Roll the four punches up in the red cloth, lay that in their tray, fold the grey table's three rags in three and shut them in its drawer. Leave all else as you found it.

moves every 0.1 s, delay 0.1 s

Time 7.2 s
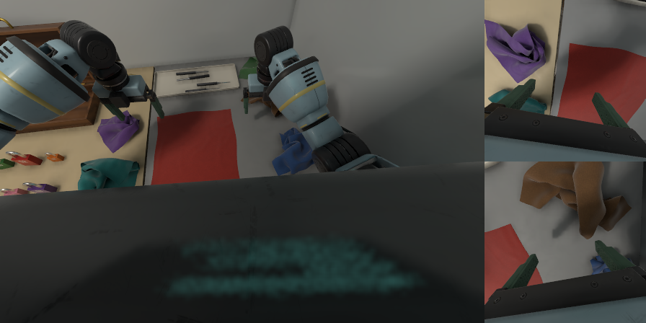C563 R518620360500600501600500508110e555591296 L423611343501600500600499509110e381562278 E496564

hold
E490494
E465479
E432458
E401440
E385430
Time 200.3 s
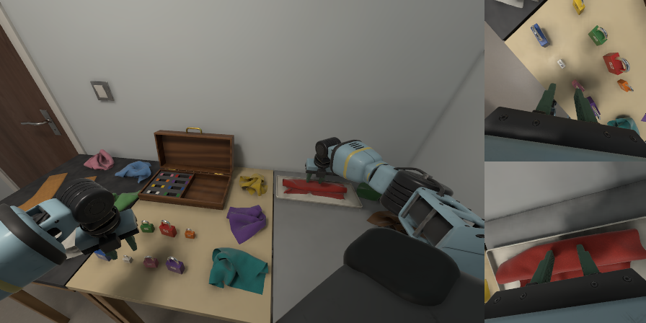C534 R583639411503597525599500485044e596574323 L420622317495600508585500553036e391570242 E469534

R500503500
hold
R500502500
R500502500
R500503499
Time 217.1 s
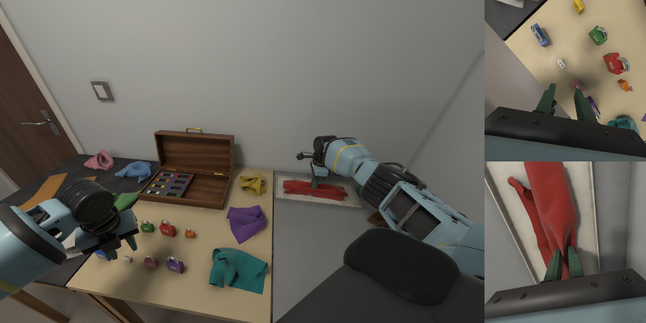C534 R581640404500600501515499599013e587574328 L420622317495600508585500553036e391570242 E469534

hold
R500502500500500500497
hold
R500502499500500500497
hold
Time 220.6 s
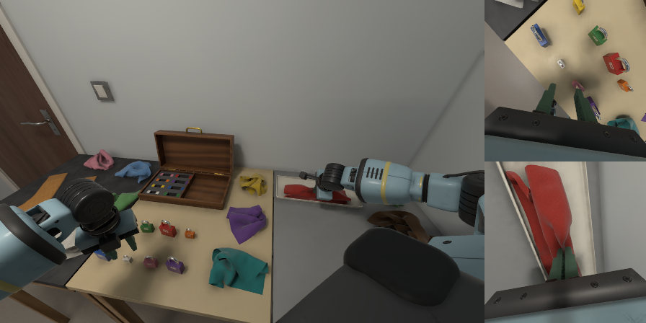C534 R579637395509581557512442581003e619563308 L420622317495600508585500553036e391570242 E469534

hold
hold
R500499501
R500499503
R500499506499500500500
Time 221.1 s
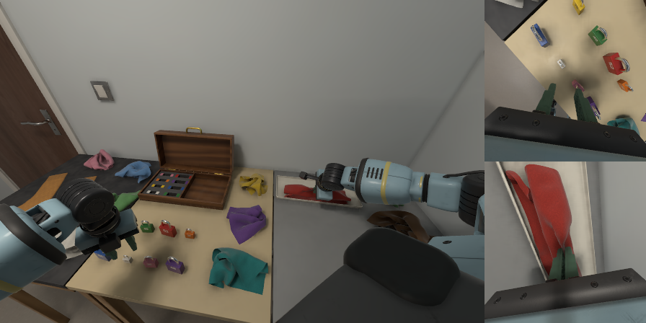C534 R579637395509581557512442581003e619563308 L420622317495600508585500553036e391570242 E469534

R500498508498500501500
R501498511497500501500
R501498512497500500500
R501498513497500500500
R501498512
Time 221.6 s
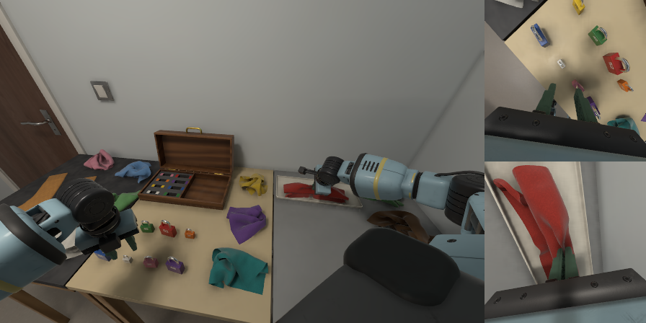C534 R580637400508584553512446583003e617566310 L420622317495600508585500553036e391570242 E469534

R501500511
R501502510501500500500
R501504510504500500500
R501504509507500499500
R501504505506500499500
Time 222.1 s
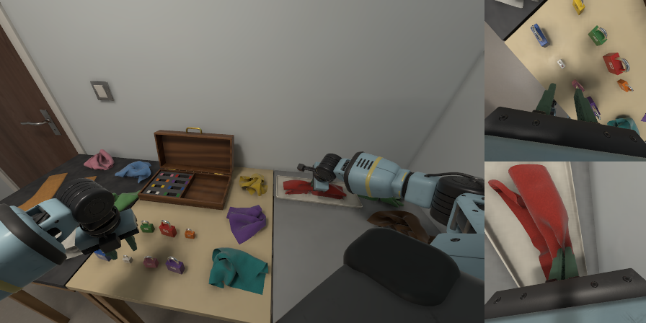C534 R580638406508583555512444582003e613569312 L420622317495600508585500553036e391570242 E469534

R500504502
R501503501501500500500
hold
R500503500
hold
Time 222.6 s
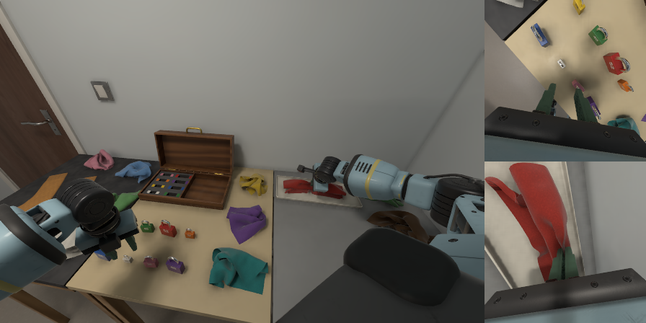C534 R581638407509580559512441580003e613570312 L420622317495600508585500553036e391570242 E469534

hold
hold
R500504499501500500500
R500504497503500499500
R500505495505500499500
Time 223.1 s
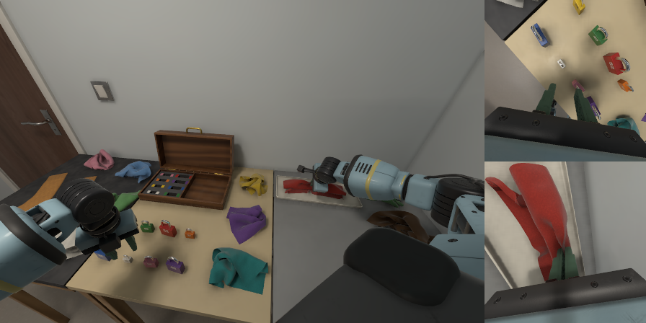C534 R580638407509579560512439579002e614570312 L420622317495600508585500553036e391570242 E469534

R500506494505500499500
R499507494505500499500
R499508494506500499500
R499508492505500499500
R499509491504500499500
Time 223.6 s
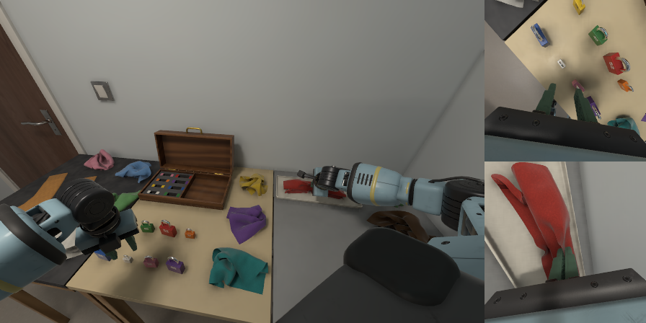C534 R580638405511571569511430570003e616569310 L420622317495600508585500553036e391570243 E469534

R499510491504500499500
R499510491504500499500
R499510491503500500500
R499511491502500500500
R499511491502500500500
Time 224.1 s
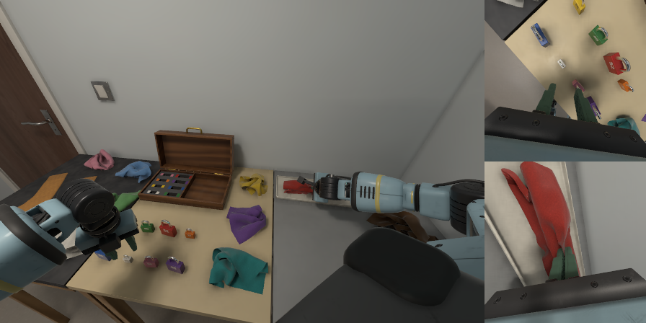C534 R580638402511563577510423563003e618569308 L420622317495600508585500553036e391570243 E469534

R499511492501500499500
R500512494
R500512495
hold
hold
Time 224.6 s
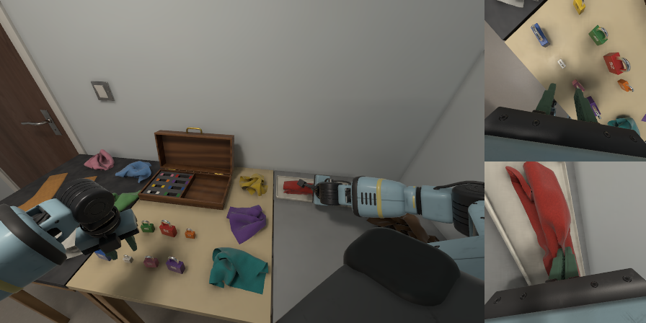C534 R579638401512560579509420559003e619569308 L420622317495600508585500553036e391570243 E469534

hold
R500511496497500501513
R500509495
R500506495497500500500
R500506495
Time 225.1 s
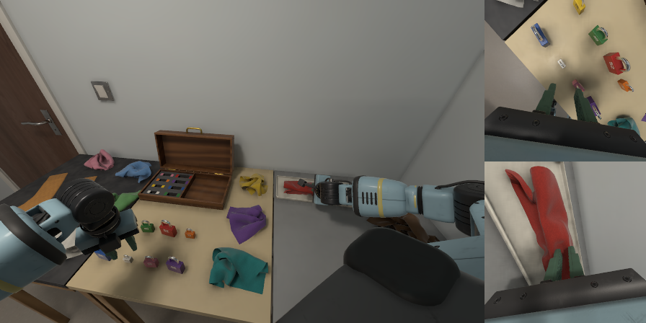C534 R579637401512560579509420559013e619568307 L420622317495600508585500553036e391570243 E469534

R500504497
R500503498
hold
hold
R501500499
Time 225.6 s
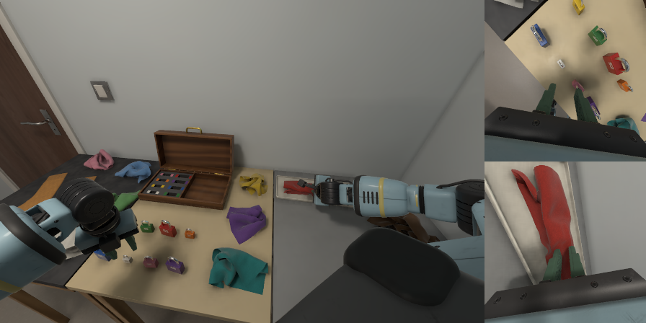C534 R579637399512562578509421561016e619567307 L420622317495600508585500553036e391570242 E469534

hold
hold
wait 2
R500500499
R500498499
R499495497
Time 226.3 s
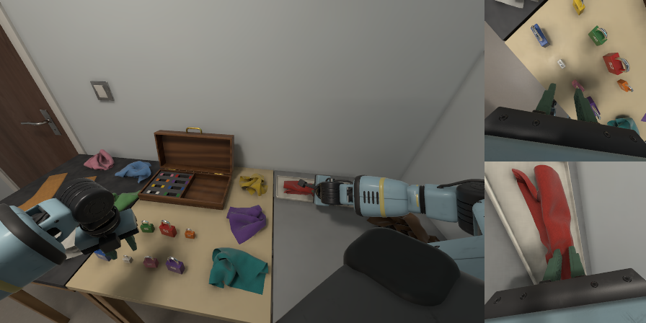C534 R579637399512562578509421561016e619567307 L420622317495600508585500553036e391570242 E469534

R499493494
R499492492
R499491492
R500490492
R502490492499501501500
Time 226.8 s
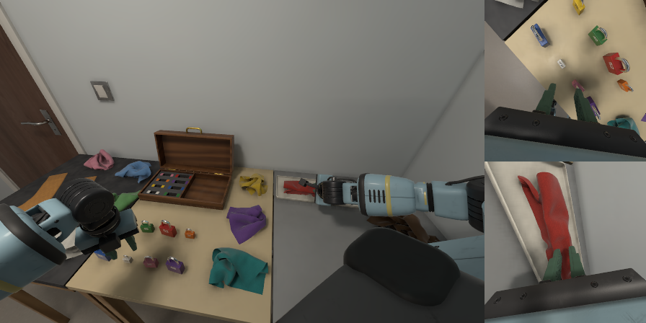C534 R578633395512562578509421561016e621564306 L420622317495600508585500553036e391570242 E469534

R508492494497504504500
R515494495496506506500
R521495496495508507500
R525496496493510508500
R526497496492510509500
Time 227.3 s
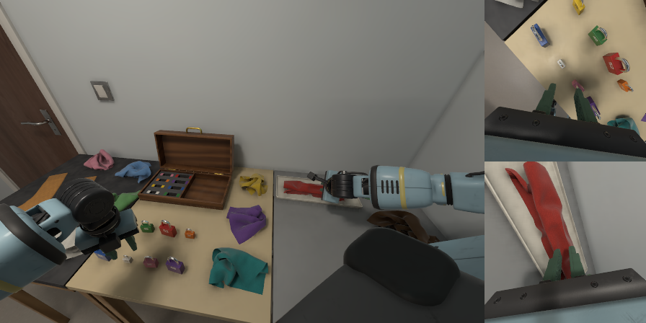C534 R586629392514568572523427565016e624556303 L420622317495600508585500553036e391570242 E469534

R527497496493510510500
R527497496493510510500
R526497496493510509500
R525496496493510509500
R525496496493510509500
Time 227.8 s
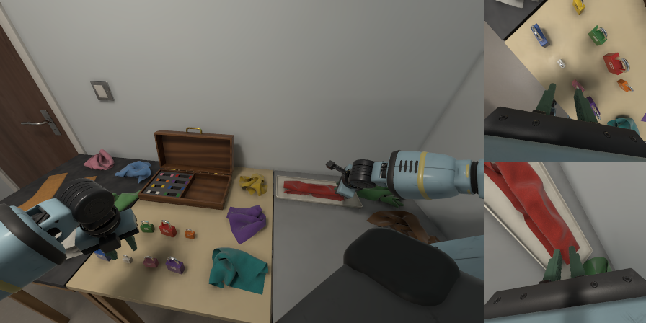C534 R600627390513579560547442567016e627547300 L420622317495600508585500553036e391570242 E469534

R523496497493509508500
R520497497494508507500
R514498498496505505500
R508499498498503503500
R503500499
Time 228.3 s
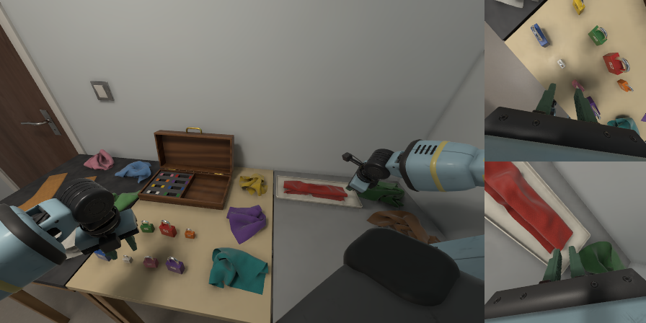C534 R610626389509586550562456565016e628542298 L420622317495600508585500553036e391570242 E469534

hold
hold
R501501500499501501514
R502501500499503501500
R504501500500506502500
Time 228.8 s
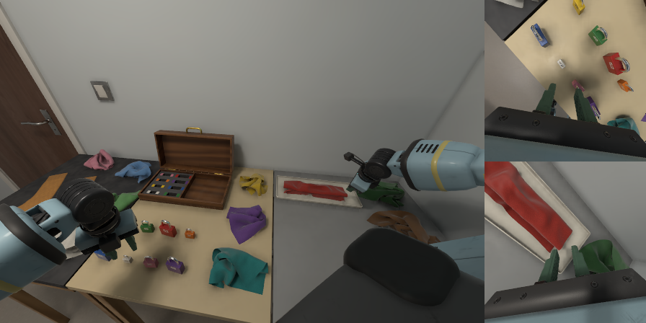C534 R611626389509587549564457564030e628542298 L420622317495600508585500553036e391570242 E469534

R507501501500509504500
R510502501499512506500
R510503500499514506500
R511503500499515506500
R511502501499514506500
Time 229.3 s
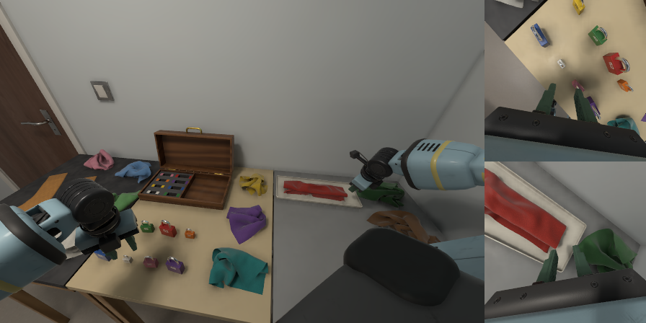C534 R615627389511588546579464550030e628542298 L420622317495600508585500553036e391570242 E469534

R511502501500514506500
R510502500500514506500
R511502500499514506500
R511502501499514506500
R510503501499515506500
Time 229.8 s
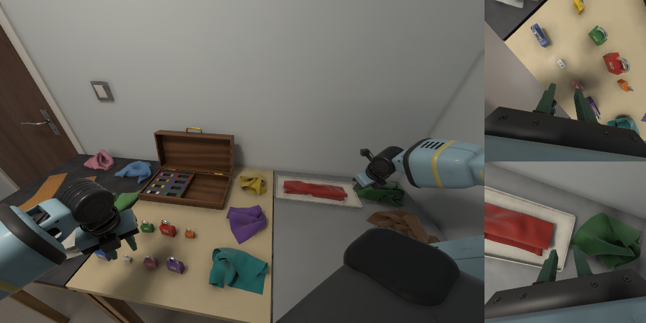C534 R621628389512590541593475527030e628544299 L420622317495600508585500553036e391570242 E469534

R510503500499514506500
R510502501499514506500
R511502501499514506500
R510503501499514506500
R510504501500514505500
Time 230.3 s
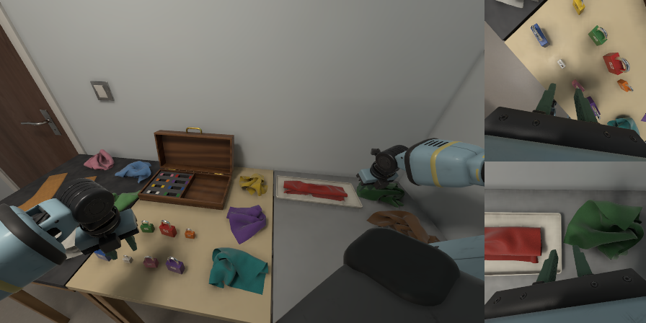C534 R627629390512592536599486502030e627546300 L420622317495600508585500553036e391570242 E469534

R509507502499514505500
R509509503499513505500
R509511505499513505500
R509511505498512504500
R508511504498511504500
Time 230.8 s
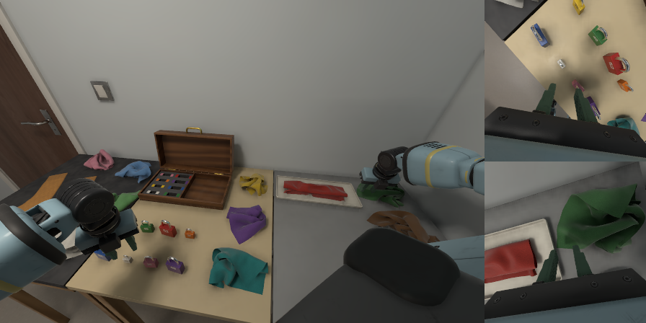C534 R632634391511594532597496477030e626552302 L420622317495600508585500553036e391570242 E469534

R507509504499510503500
R505506503500507502500
R503503502500504501500
R501501501
hold
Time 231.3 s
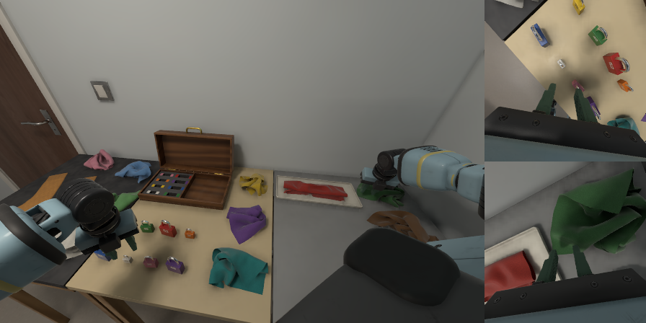C534 R634637393511595529594500465030e623558305 L420622317495600508585500553036e391570242 E469534

hold
R500501499
R500503500
R500506500
R500509501
R500511501
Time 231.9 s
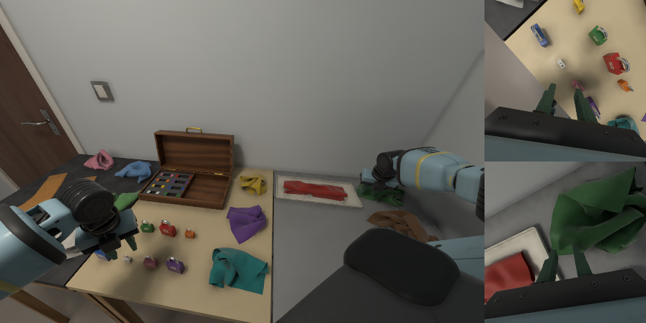C534 R635639393511595529594500465030e623559305 L420622317495600508585500553036e391570242 E469534

R500510501
R500507501
hold
R500501500
hold
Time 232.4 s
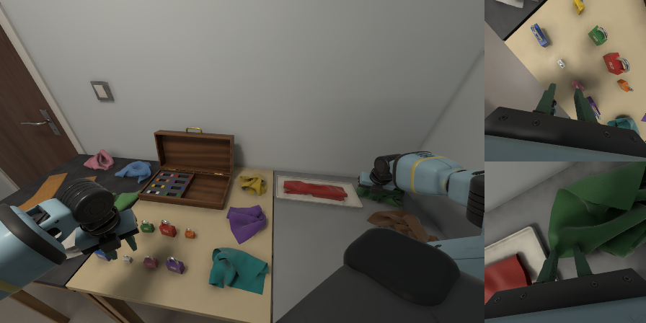C534 R634643393511595529594500465030e621562306 L420622317495600508585500553036e391570242 E469534

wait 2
R500501500
R500502501
R500503501
R500503501
R500503501
R500504501
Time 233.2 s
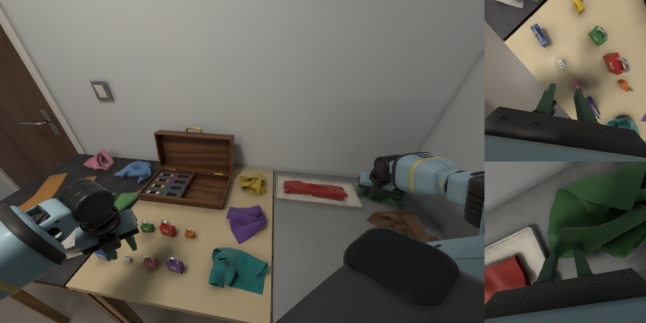C534 R635644394511595529594500465030e621563307 L420622317495600508585500553036e391570242 E469534

hold
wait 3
R500504500500500500497
hold
R501504500
R501504500500500500497
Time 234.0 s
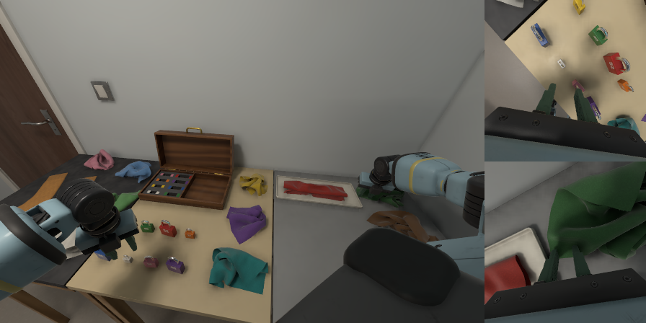C534 R635644394511595529594500465027e621563307 L420622317495600508585500553036e391570242 E469534

hold
R500504500500500500497
hold
R500504500499499500497
hold
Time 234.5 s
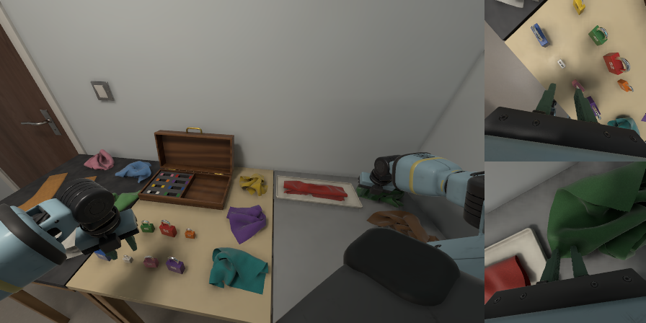C534 R635644394511595529594500465021e621563307 L420622317495600508585500553036e391570242 E469534

R499504499500500500497
hold
R500504500499500500497
hold
R500504500500500500497
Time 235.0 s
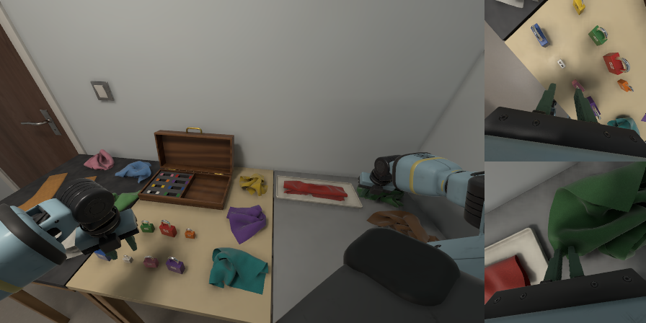C534 R635644394511595529594500465013e621563307 L420622317495600508585500553036e391570242 E469534

hold
R500504499499500500497
hold
R499505500500500500497
hold
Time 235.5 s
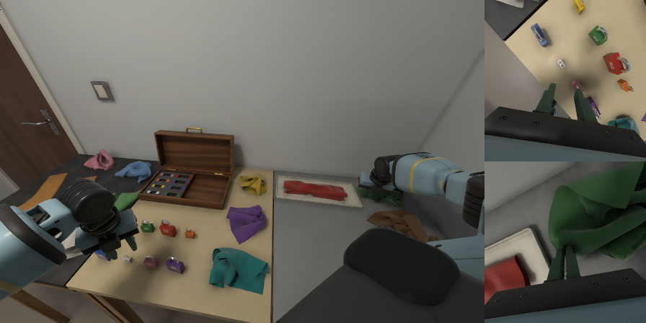C534 R635644394511595529594500465006e621564307 L420622317495600508585500553036e391570242 E469534

R500504499
hold
hold
R500505499499500501508
R501505499
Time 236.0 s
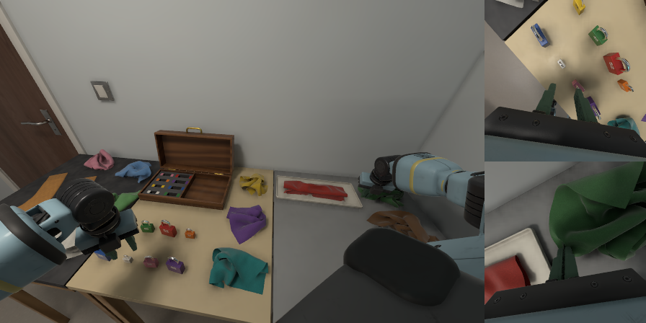C534 R635644394511595530594500465002e621563307 L420622317495600508585500553036e391570242 E469534

R501504499499500500500
hold
R501505499
hold
R501504499
R502504499
hold
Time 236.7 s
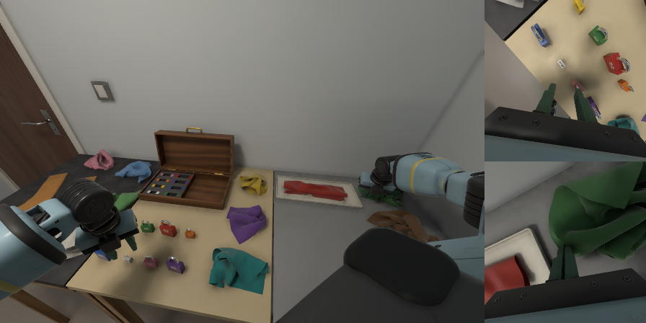C534 R635644394511595529594500465002e621563307 L420622317495600508585500553036e391570242 E469534

hold
R501505499
R501504499
R502504499
hold
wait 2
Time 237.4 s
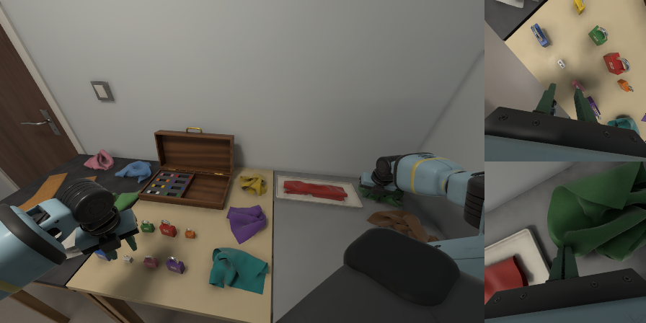C534 R636644394511595529594500465002e621563307 L420622317495600508585500553036e391570242 E469534

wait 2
R501500499500500500504
R501498497
R501489495502500499500
R501479492504500498500
R502471489506500498500
R501469488507500498500
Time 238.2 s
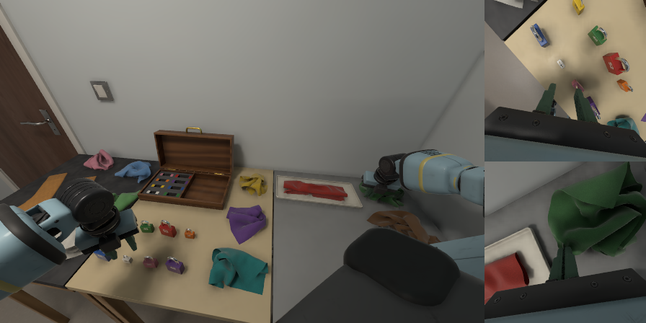C534 R636639391512594532594500465002e624556303 L420622317495600508585500553036e391570242 E469534

R500468488509499497500
R500468488510499496500
R500467488511499496500
R500468488512499496500
R499471488511499496500e501468481
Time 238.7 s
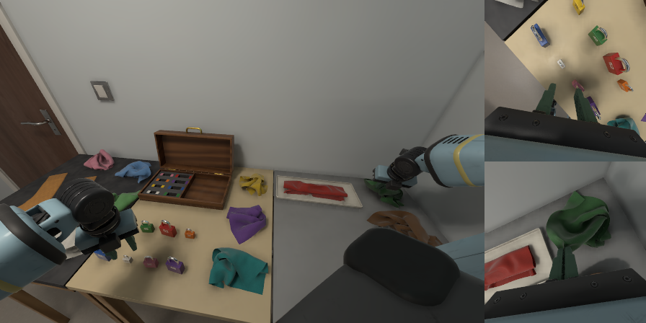C534 R637622385517586548594500466002e628532295 L420622317495600508585500553036e391570242 E469534

R499475489509499497500
R500482493507499498500
R500491497
hold
R500500500500500500500
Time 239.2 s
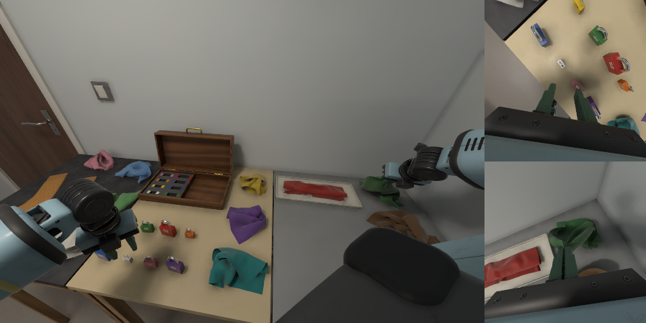C534 R636611381520577560595500468002e629521287 L420622317495600508585500553036e391570242 E469534

hold
hold
hold
R500499500
R500496500501500500500
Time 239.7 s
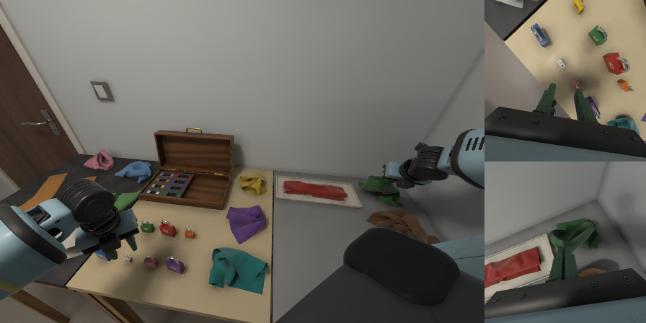C534 R636610380520577560595500468002e629521287 L420622317495600508585500553036e391570242 E469534

R499492500
R498482500501499499500
R498472500502498499500
R497464500503498499500
R496460499503498500500
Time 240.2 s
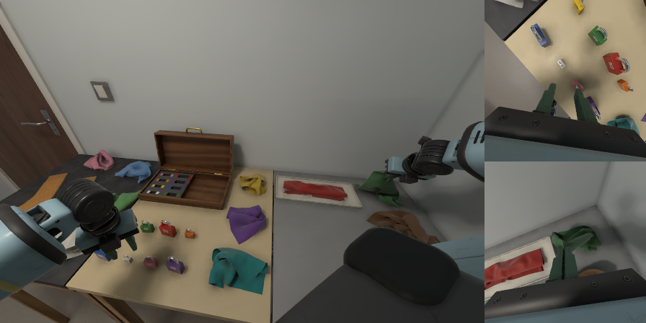C534 R635603380520575562595500470002e628516284 L420622317495600508585500553036e391570242 E469534

R496458500503498500500
R496458500503497499500
R493460499502497499500
R489465498502497500500
R480474495500497500500
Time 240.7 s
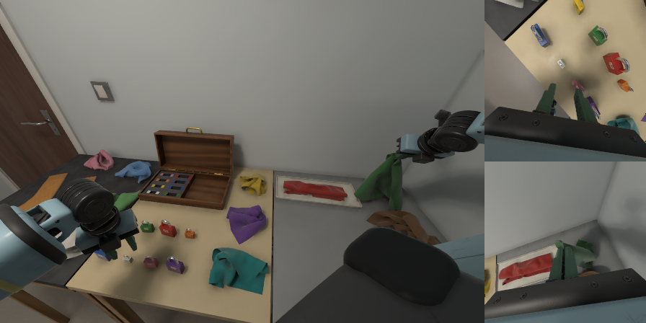C534 R633581380518572567596500474002e622502277 L420622317495600508585500553036e391570242 E469534

R471483493499496500500
R464490491498495501500e498495490
R460493490497495501500e502500490
R459495489497495501500e507506492
R459494490497495500500e506505495
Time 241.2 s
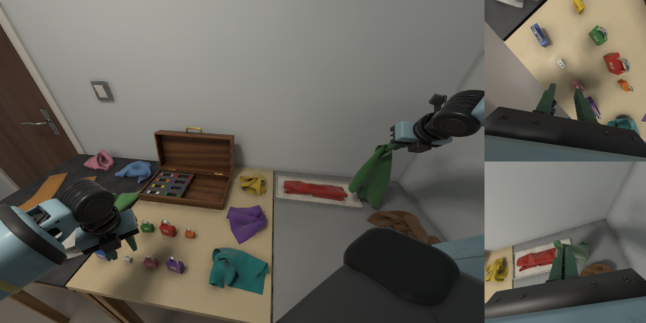C534 R617572376513573567598500481002e620497271 L420622317495600507585500553036e391570242 E469534

R462495491497496501500e504505498
R467497492497496501500e506509499
R478498495e506508500
R488498497e503503500
R495499499500499500500
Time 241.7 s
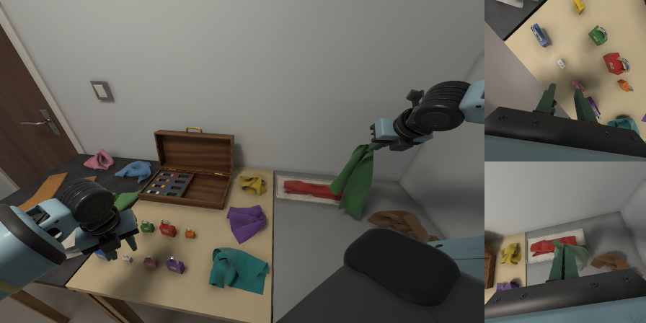C534 R600569371508576564599500488002e623500269 L421622317495600508585500553036e391570242 E469534

hold
hold
hold
hold
hold
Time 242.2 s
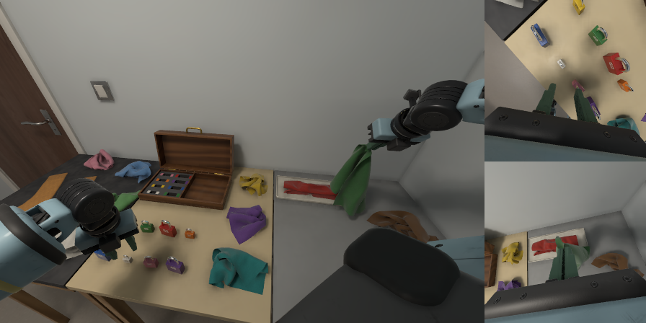C534 R598569371508576564599500488002e624500269 L420622317495600508585500553036e391570242 E469534

hold
hold
hold
hold
hold
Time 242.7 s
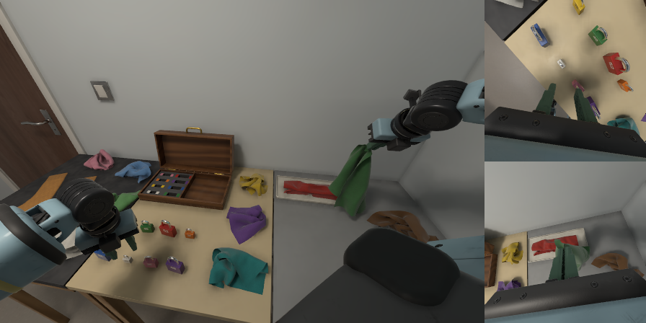C534 R598569371508576564599500488002e624500270 L420622317495600508585500553036e391570242 E469534

hold
hold
hold
hold
hold
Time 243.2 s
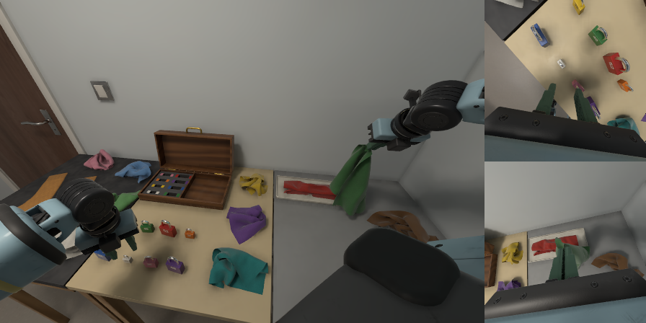C534 R598569371508576564599500488002e624500270 L420622317495600508585500553036e391570242 E469534

hold
hold
hold
hold
hold
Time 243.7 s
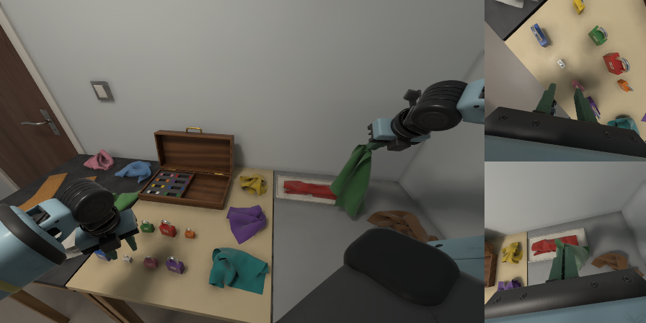C534 R598569371508576564599500488002e624500270 L420622317495600508585500553036e391570242 E469534

hold
hold
hold
hold
hold
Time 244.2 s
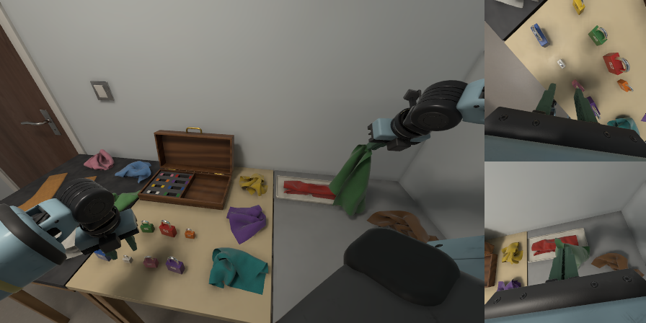C534 R598569371508576564599500488002e624500270 L420622317495600508585500553036e391570242 E469534

hold
hold
hold
hold
hold
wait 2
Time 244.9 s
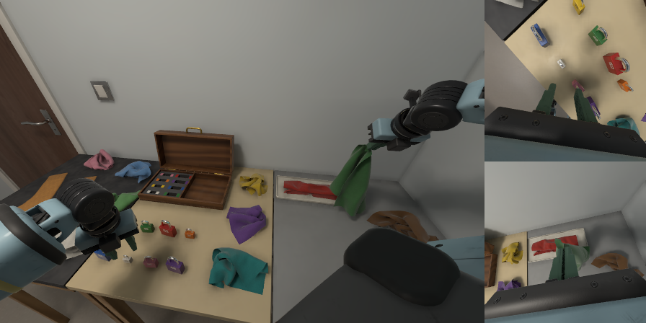C534 R598569371508576564599500488002e624500270 L420622317495600508585500553036e391570242 E469534

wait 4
R500501500
R498502501499499500500
R493505502499498500500
R489508504498497500500e503508510
R485511505497496500500e505513514
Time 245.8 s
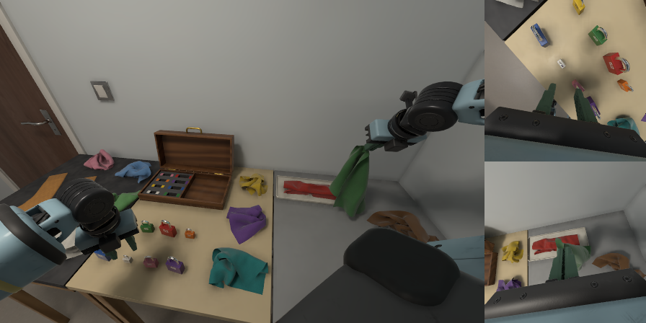C534 R596570371506577563600500490002e624501271 L420622317495600508585500553036e391570242 E469534

R480514506497495501500e505516518
R477517506496494501500e505518521
R473520506495493500500e504522525
R471522506495493500500e503525527
R470524505494493500500e502529528
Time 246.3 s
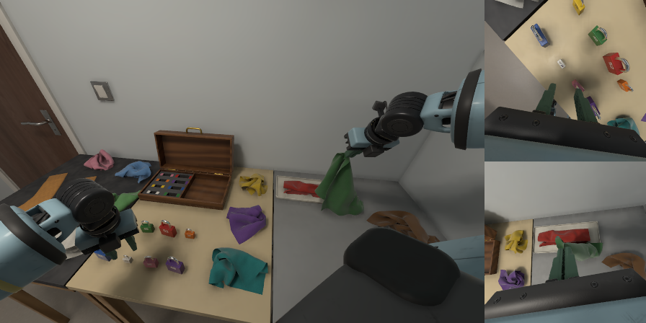C534 R584579375500582557600500501002e626510281 L420622317495600508585500553036e391570242 E469534

R470525503493493500500e501533529
R471527501492494500500e500537529
R473526500492495499500e499540527
R477527498492497499500e498544524
R481526496492498499500e497546520
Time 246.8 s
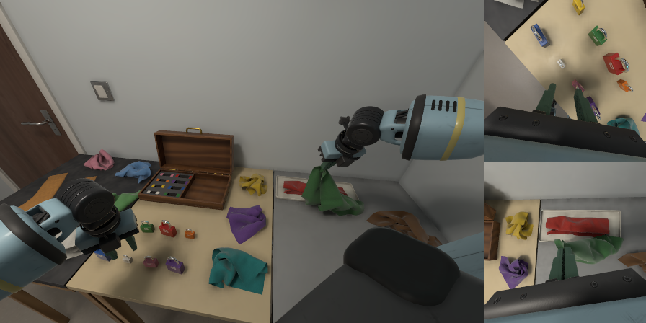C534 R569593376495589545599500511002e626528296 L420622317495600508585500553036e391570242 E469534

R487522495493499499500
R492520494494500499500
R495518495495502500500e496548506
R498521493493503499500e494550504
R503527489491505499500e493550500
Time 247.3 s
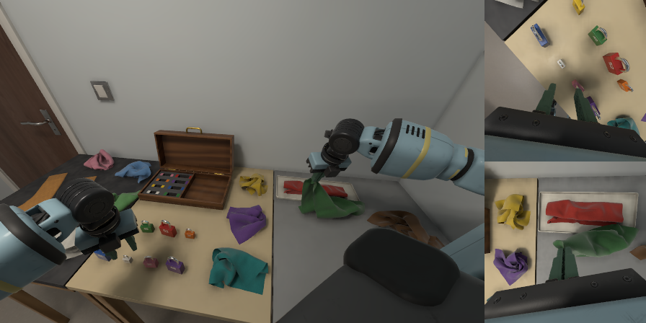C534 R564604373496594534599500510002e625553303 L421622317495600508585500553036e391570242 E469534

R507528486492507499500e493545495
R511529484492507499500e495542490
R512525484493507500500e496537487
R513523485494507500500e497533485
R513518486496507500500e497527485
